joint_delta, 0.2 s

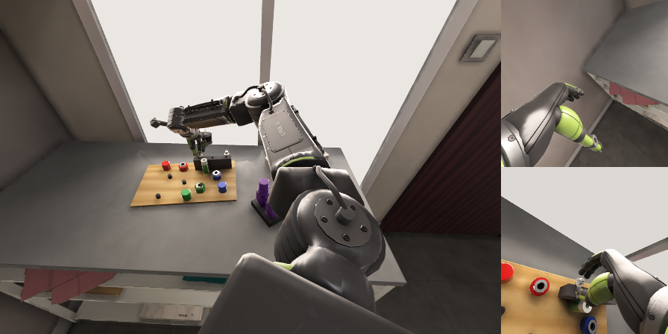R joints 99 58 -121 69 64 -69 95, 545 -560 81, -1 0 -100, 29 -96 0, 25, tips 15 27 124, 23 66 125, 6 67 125, -10 40 66, -21 39 59. L joints 66 18 -40 93 32 -105 40, 580 111 231, 0 0 -100, -100 0 0, 96, tips 15 12 123, 21 -106 124, 4 -106 125, -13 -107 122, -28 -104 102. Torso joints 377. Base. Head -63 41. Camera 63 -77 574, 35 -67 -66, -89 -46 0

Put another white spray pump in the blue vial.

R497501501499499503501501t500500500i500500500m500500500r500500499l500500500 L500500500501500500500500 B500500500 E500500
